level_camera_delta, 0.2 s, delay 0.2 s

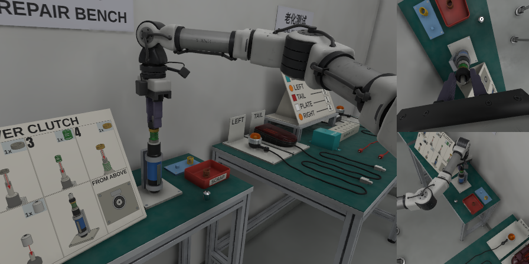R -111 224 713, 0 100 1, 56 1 -83, 30. Camera 1204, 1 33 94, 100 -4 0

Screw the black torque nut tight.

R501500499500524500511
